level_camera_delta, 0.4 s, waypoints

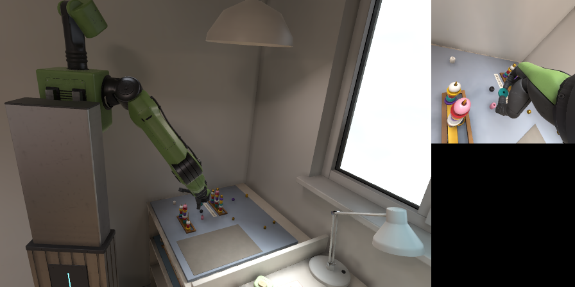R -25 764 1171, 2 99 14, 27 -14 95, 9, tips 17 29 106, 18 62 108, 7 44 67, -10 42 59. Base. Camera 1624, 2 33 94, 100 -7 0

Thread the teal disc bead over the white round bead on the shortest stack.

R469466424491472510497t500502499i500497499m500500500r500500500 B500500500
